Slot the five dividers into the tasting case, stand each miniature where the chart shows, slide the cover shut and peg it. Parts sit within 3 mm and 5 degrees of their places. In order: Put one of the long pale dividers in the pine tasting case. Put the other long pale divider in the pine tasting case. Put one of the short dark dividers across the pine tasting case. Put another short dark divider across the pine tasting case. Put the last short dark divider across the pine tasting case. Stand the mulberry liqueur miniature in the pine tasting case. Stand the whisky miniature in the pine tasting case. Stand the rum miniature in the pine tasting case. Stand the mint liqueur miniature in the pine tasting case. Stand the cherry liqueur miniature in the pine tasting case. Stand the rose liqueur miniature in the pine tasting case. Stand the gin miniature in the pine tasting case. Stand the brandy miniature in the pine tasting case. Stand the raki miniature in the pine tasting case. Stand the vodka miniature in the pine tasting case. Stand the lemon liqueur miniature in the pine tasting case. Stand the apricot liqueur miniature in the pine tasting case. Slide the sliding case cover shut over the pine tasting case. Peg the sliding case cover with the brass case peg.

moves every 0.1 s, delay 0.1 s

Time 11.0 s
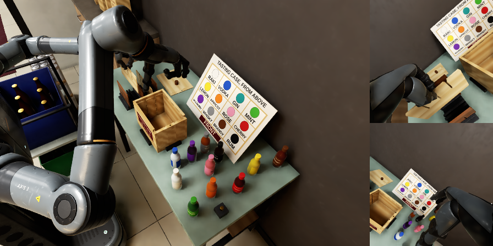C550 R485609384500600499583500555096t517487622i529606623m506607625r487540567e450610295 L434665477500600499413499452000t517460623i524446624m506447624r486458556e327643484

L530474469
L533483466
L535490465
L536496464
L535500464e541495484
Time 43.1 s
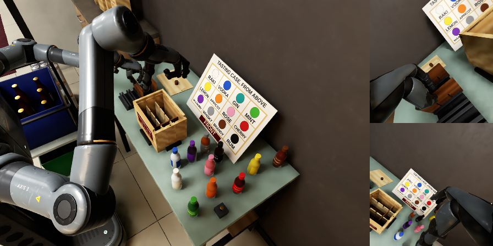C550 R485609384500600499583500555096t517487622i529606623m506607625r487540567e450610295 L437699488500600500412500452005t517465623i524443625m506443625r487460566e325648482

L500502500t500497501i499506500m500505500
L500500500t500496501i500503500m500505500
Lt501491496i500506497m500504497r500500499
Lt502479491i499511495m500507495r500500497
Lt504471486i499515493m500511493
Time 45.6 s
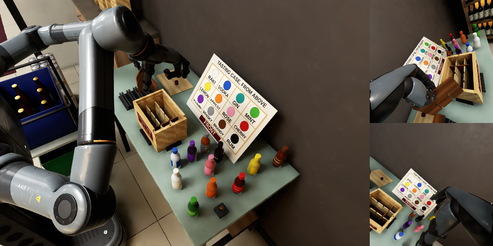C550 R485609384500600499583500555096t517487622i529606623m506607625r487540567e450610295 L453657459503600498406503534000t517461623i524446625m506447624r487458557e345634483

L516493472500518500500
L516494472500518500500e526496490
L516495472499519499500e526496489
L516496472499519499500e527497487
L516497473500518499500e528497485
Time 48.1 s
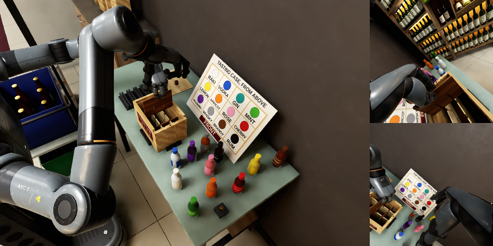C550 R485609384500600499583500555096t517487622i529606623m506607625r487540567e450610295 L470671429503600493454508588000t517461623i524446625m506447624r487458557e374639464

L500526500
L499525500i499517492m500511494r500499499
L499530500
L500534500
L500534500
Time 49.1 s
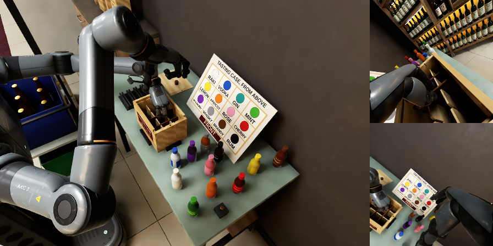C550 R485609384500600499583500555096t517487622i529606623m506607625r487540567e450610295 L470699428503600493454508588000t517461623i524447625m506447624r486457556e372650461

L500506500
L499503501
hold
hold
Lt503479491i499513494m500508496
L500502501t501493498i500504499m500503499
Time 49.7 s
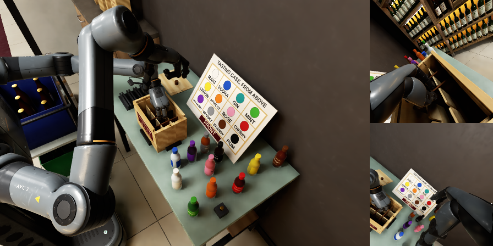C550 R485609384500600499583500555096t517487622i529606623m506607625r487540567e450610295 L470699428503600493454508588000t517462623i524446625m506447624r486457556e372650461

Lt500501500i500499500m500499500
Lt500501500i500499500m500499500
Lt500502500i500499500m500498500
L500499500t500502500i500498500m500498500
L499488500t500505500i501494500m500494500r500501502
L499475500i501494499r500501505
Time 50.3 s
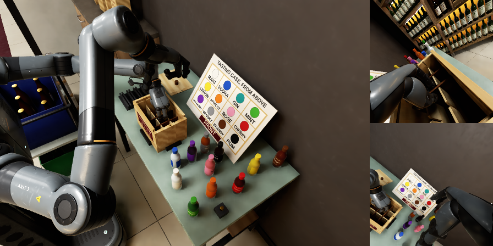C550 R485609384500600499583500555096t517487622i529606623m506607625r487540567e450610295 L470698429503600493454508588006t517465623i524442625m506443624r486457556e372650461

L500464500t500502500r500501505e501484507
L500460503500499500500r500501505e501481508
L497467513500494501500m500499500r500501505
L494478522500489501500r500501505
L492487528500485500500
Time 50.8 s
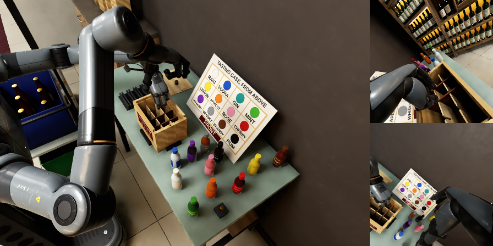C550 R485609383500600499583500555096t517487622i529606623m506607625r487540567e450610295 L469681434503600494446507584013t517468623i525438624m506439624r487459565e369643467

L492492530501482500500
L492495530501481501500
L493497529500481501500
L493498529500482500500
L492499529501482500500
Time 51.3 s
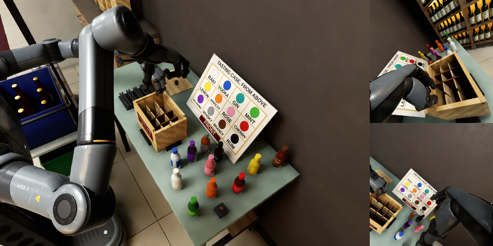C550 R485609384500600499583500555096t517487622i529606623m506607625r487540567e450610295 L465678450504600496420505560013t517468623i525438624m506438624r487459566e358643475

L492498530501481500500e481495511
L492499530501481501500
L493500529500481501500
L493500528500481500500
L493501530501481501500
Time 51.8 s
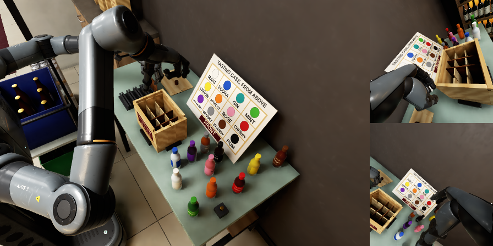C550 R485609384500600499583500555096t517487622i529606623m506607625r487540567e450610295 L462678467503600498404504527013t517468623i525438624m506438624r487459566e348641480

L492502530501482501500
L492502529500482501500
L493503529500481500500
L493505529501481500500
L493507528501481501500
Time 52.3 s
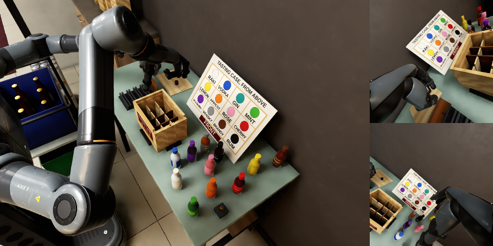C550 R485609384500600499583500555096t517487622i529606623m506607625r487540567e450610295 L458680483502600499400502492013t517468623i525438624m506438624r487459566e343642481

L493509528500481501500
L493513526500482501500
L494518523500482501500
L496521518500483501500
L497523511501488500500e501507498
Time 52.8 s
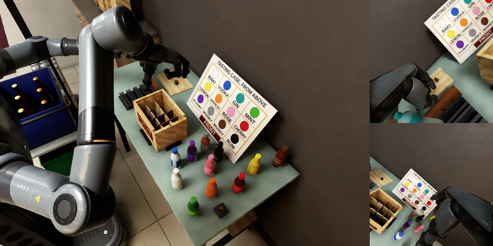C550 R485609384500600499583500555096t517487622i529606623m506607625r487540567e450610295 L455688497500600499409499458013t517468623i525438624m506438624r487459566e342645481

L499521504501494500500
L499512502i500501500
L500504500
hold
hold
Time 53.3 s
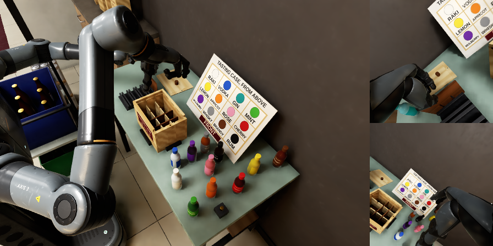C550 R485609384500600499583500555096t517487622i529606623m506607625r487540567e450610295 L455694498500600500412500453012t517468623i525439624m506438624r487459566e342647480

L499506499500499500500
L499512499t500499500i500501500m500502500
L499514499t500496500i500503500m500504500
L499512500m500504500
L500507500t500497500i500504500m500505500
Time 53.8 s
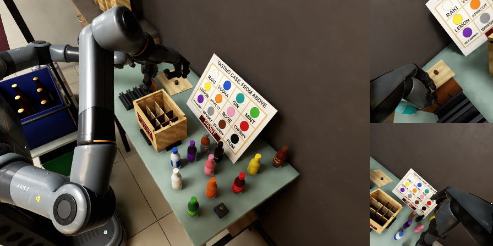C550 R485609384500600499583500555096t517487622i529606623m506607625r487540567e450610295 L454700498500600500412499452006t517464623i525441624m506442624r487459566e342649479

Lt500497500i500504500m500505500
L500500499t500497500i500504500m500505500
Lt500499500i500504500m500504500
Lt500501500m500499500
Lt501489496i500504498m500505497r500500499
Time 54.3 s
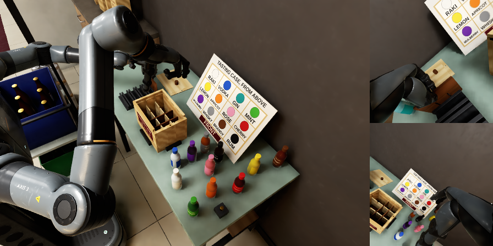C550 R485609384500600499583500555096t517487622i529606623m506607625r487540567e450610295 L454700498500600500412500452002t517464624i524446625m506446625r487459566e342650479

Lt503478491i499508496m500510494r500500497
Lt504470486i499512494m500514492
R501501500t500503501i500498501m500497500 L500497500t504473488m500513493r500500497
R504510501500498500500t500508502i499492501m500492500 L500487500r500500497
R509521502500495500500t500512502i499489501m500488500 L500474500r500500497
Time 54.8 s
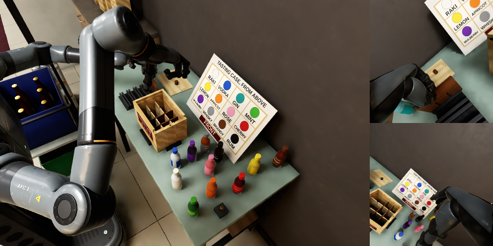C550 R486612384500600499582500557091t517493623i528600625m506601625r487540567e450611295 L454696498500600500412500452000t517461623i524446624m506447624r487459562e342649479

R513530503500490500500t500510501i499488500m500488500 L500460499500501500500r500500497
R516535503500485500500t500511500i499489500m500488500 L501452497500503500500
R517536503501482500500t500509499i499488500m500488500 L502457492500509500500i499513494r500499497
R517536504501482500500t500510500i499488500m500488500 L503467487500515500500
R516537504500482500500t500511500i499489500m500488500 L503475483500518500500
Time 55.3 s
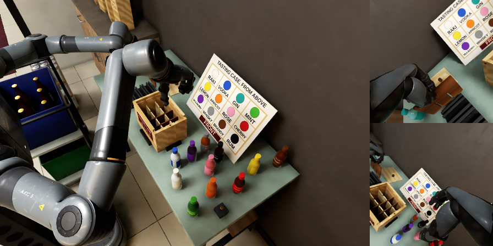C550 R494629386500600499564501577059t517508624i527582625m506583625r487540567e450619291 L455676494500600500407500464000t517461623i524446624m506447624r487459558e342641482

R515538504500482499500t500511500i499490500m500489500 L504480481500519500500r500499499e501489502
R514538504500482499500t500510500i500495500m500495500 L504483479499519500500e502488502
R513538503500482500500t500499500i500499500m500499500 L504484477499519499500e504492501
R511539503501482500500t500505499i500495499m500495499r500501499 L505485476500519499500
R510539502501482500500t500501500i500498500m500498500r500501500 L505486475500519499500
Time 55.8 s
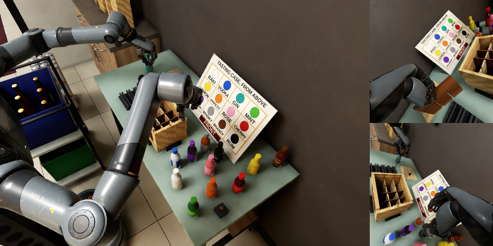C550 R501651388500600499534501594039t517518624i526573625m506573624r487540566e450629292 L457667482502600500400502500000t517461623i524446624m506447624r486458557e344636483

R509539502500481500500t500504500i500498500e502514508 L505487475499519500500
R507539502500481500500t500511498i500496499m500496499r500500498 L504489475499519500500
R505540501500482500500t500501500i500501500m500501500r500499500 L505489475499519499500
R504540500500482499500m500501500 L505490474500519499500
R503540500500483499500 L505491474500518500500
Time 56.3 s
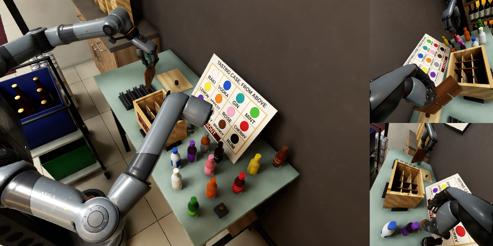C550 R505673388500600499499501600032t517523623i526571624m506572624r487540566e451638298 L459661468503600499407504536000t517461623i524446624m506447624r486458557e349635481

R502538500500484500500 L505490474499518500500
R501532500500489500500 L505491474499519499500
R501523500500495500500 L505492474499519499500
R500512500 L504492473499519500500
L504492473499519500500
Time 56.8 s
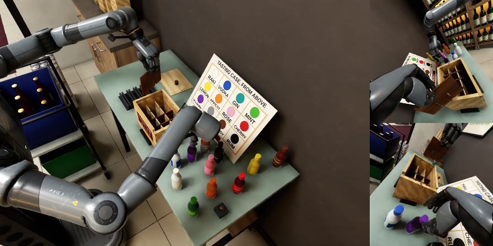C550 R506688389500600500482500598034t517521624i526572625m506572624r487540566e452644303 L462656454503600496426505567000t517461623i524446624m506447624r486458557e359633477

L505494473500519500500
L505497473500518500500
L505502474499515500500
L504507477499512499500
L502514486499507500500
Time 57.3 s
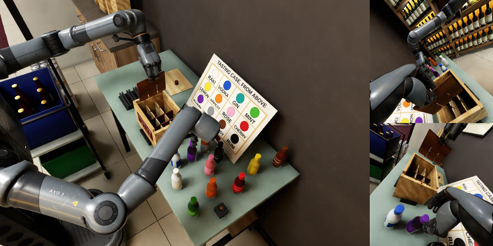C550 R506688388500600500482500598034t517521624i526572625m506572624r487540566e451644303 L464656439503600494450507587000t517461623i524446624m506447624r486458557e368633470

L501518495500503500500
L500513500
hold
hold
hold
hold
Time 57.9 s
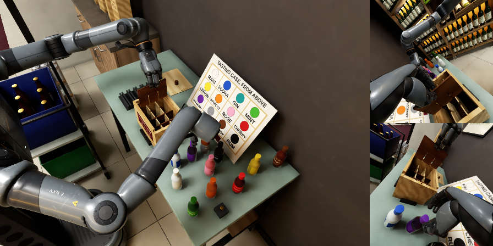C550 R506688388500600500482500598034t517521624i526572625m506572624r487540566e451644303 L464661438503600494453507588000t517461623i524446624m506447624r486458557e369636469

R499507501 L499502500501502500500t504476489e499496501
R498515501499499499500t500503500i500498500m500498500 L499505501502503500500t503478490i499512495m500512493
R498517500t500505500i500495500m500496500 L499508501502502500500t503479491i499511495m500511494
R499515500500500500500t500505500m500496500 L499512500t503480492i499510496
R500508500t500505500i500495500m500496500 L500518500t503481492m500510495
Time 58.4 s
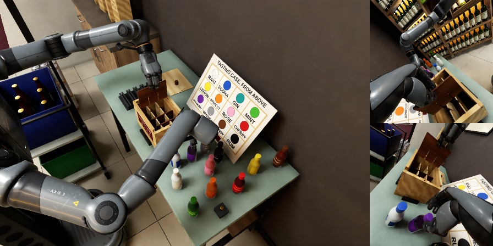C550 R505694389501600499481501598026t517525624i525568625m506569624r487540566e451646303 L464665438503600496455505589000t517461623i524445624m506447624r486458557e368636470

R500502500t500504500i500495500m500496500 L500523500
Rt500504500i500495500m500496500 L500525500
Rt500504500i500495500m500496500 L500525500t502482493
Rt500504500i500495500m500496500 L499526501
Rt500502500i500495500m500496500 L500528500i499510496
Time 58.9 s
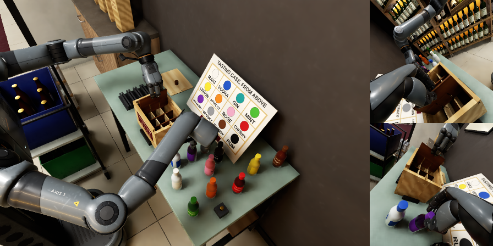C550 R505695389501600499481501598015t517530624i525561625m506563624r487540566e451646303 L464678438503600496455505589000t517461623i524445624m506447624r486458557e367642469

Rt500499500i500499500m500495500 L500532500502500501500
Rt500506498i500498499m500499499 L500534500504500502500m500509495
Rt501515496i500494498m500497498r500501498 L501529500507500504500
Rt501518494i499492497m500495497r500500497 L501523500510500506500
Rt502515495r500500497 L501517499509500505500
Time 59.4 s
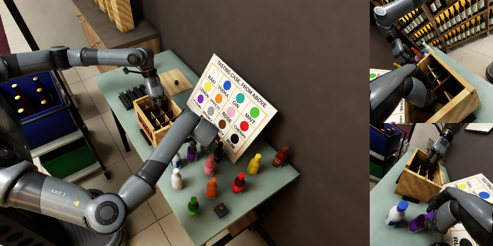C550 R505695389501600499481501598012t517532623i525560625m506561624r487540564e451646303 L464694438497600506455494589000t517461623i524445624m506447624r486458557e370646465

Rt502514496m500493497r500500497 L500513500505500502500
Rr500500497 L500511501502500501500
Rt502515495i499492497r500500497 L500511501e502501498
Rt502516495r500500497 L500507501e501499500
Rm500493497
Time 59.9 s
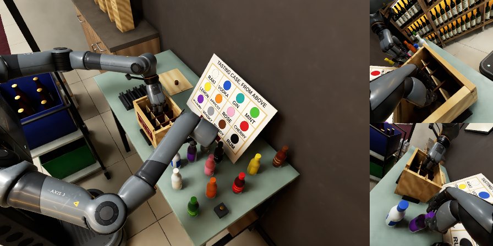C550 R505695389501600499481501598012t517532623i525560624m506561624r487540560e451646303 L464700438494599510456488589000t517461623i524446624m506447624r486458557e371646464

Rt502516495i499491497r500501498
Rt502517495m500492497
Rr500501499
Rt502517494r500501499
Rt502518494i499490497r500501499 Lt501491497i500505498m500504498
Rm500491496r500501499 L500501501t500499500i500501500m500501500
Lt500501500i500499500m500499500
Rt503519493i499489496 Lt500501500i500498500m500498500
Lt500502500i500498500m500498500
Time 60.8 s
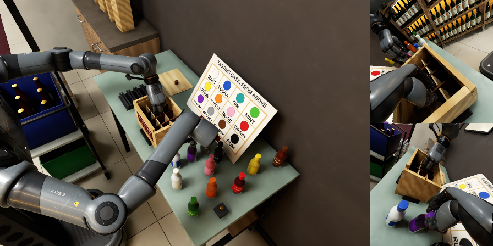C550 R505695389501600499481501598011t517533623i525560625m506561624r486542557e451646303 L464700438494599510456488589002t517464623i524444624m506445624r486458557e371646464

Rm500490496 Lt500502500i500497500m500497500
R499493500 L500493500t500503500i500496500m500497500
R499482500 L500482500i500498500m500496500r500501501
R498467501500499500500e504484498 L499470500t500504500i500496500m500494500r500501505
R496454503500497500500 L499461500t500509500i501491500m500489500r500502506
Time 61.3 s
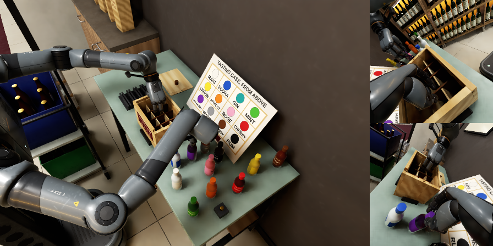C550 R505687389501600499481501598011t517533623i525560625m506561624r486543557e452643302 L464693439494599511456488589011t517467623i525440624m506440624r487459559e371644465

R492448507500496500500 L492461505499498500500t500511500i501488500m500488500r500501506
R488448510501495500500 L480468513499494500500r500501505
R482451516501495500500 L469477521498490499500t500505500
R476456522500495501500 L461483527498486499500r500500502e453498529
R470463527500494501500 L457487530498484499500e447497527
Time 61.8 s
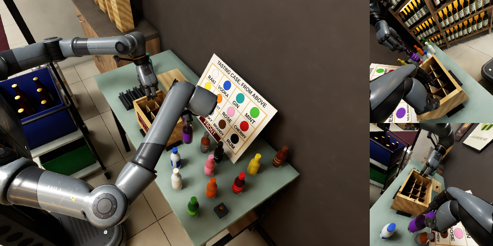C550 R498661396500600500472500596011t517533623i525560625m506561624r486543557e454634306 L453677447495600508443490582034t517478623i526428624m506428624r487460566e357640476

R465472530500494500500 L456489531497483499500
R462481532500495500500 L456491531497483499500
R461489535501495501500 L456493530498483499500
R461495536501495501500e502499520 L456493530498483499500
R460498536501495500500 L455494531498483498500
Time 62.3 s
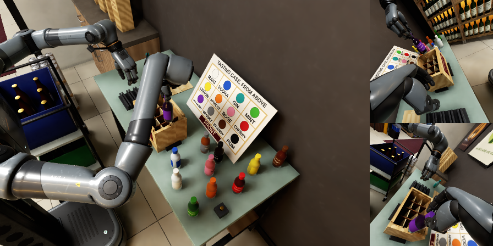C550 R477652415500600500462500593011t517533623i525560625m506561624r486543557e456632317 L429672464496600503419495559034t517479623i526428624m506428624r487460566e325637485

R459499536501495500500 L455494531498483498500
R459501535501494500500 L455494531498483498500
R462502533501495500500 L456495530499484499500e447461487
R466504530500496501500 L458497529499485499500
R475510522500496501500 L465499524499489499500
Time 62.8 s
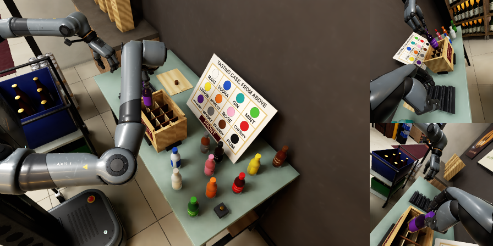C550 R456653434499600501454499589011t517533623i525560625m506561624r486543557e456634331 L405670482500600499405500531034t517479623i526428624m506428624r487460566e294619480

R487520511 L475502517500494500500
R496525504501499500500 L486502510
R500524500 L495501504
R501517500 L499500501500500500500
hold
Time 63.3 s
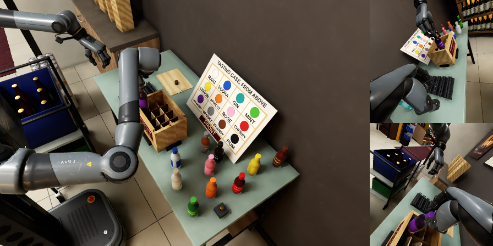C550 R453664437499600501451498587011t517533623i525560625m506561624r486543557e455639332 L398671487500600499403500526034t517479623i526428624m506428624r487460566e289609476

R499500500
hold
L500500499
hold
R500500500
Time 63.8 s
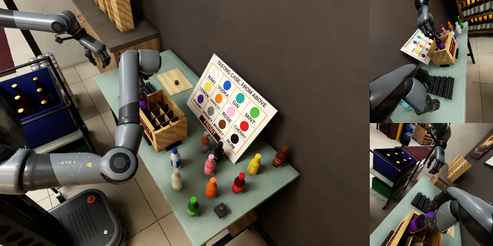C550 R453665437499600501451498587011t517533623i525560625m506561624r486543557e455639332 L398671487500600499403500526034t517479623i526428624m506428624r487460566e289609476

R497501501
R494504502
R495508502t501519493m500490495
R498513501e499504498
R500518500e499505496
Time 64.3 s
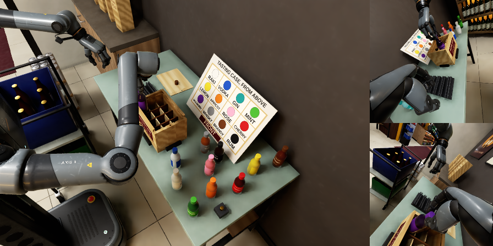C550 R451669438499600501451498587011t517533623i525560625m506561624r486543557e454641333 L398671487500600499403500526034t517479623i526428624m506428624r487460566e289609476

R500522499e498509496
R499530499502500501500e497515494
R499535499504500502500e495520491
R501527498509500505500e494521484
R502517497514500507500
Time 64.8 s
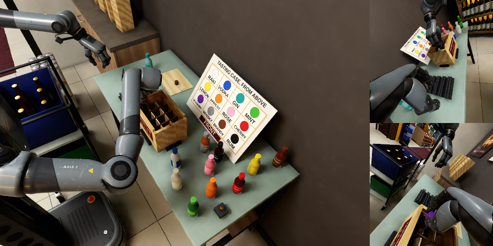C550 R451684438495600508451490587011t517533623i525559625m506561624r486543557e452649328 L398671487500600499403500526034t517479623i526428624m506428624r487460566e289609476

R503511496517500509500
R502510496517500510500
R502509497516500509500t502517495m500488494
R502510498516500509500
R501509498514500508500
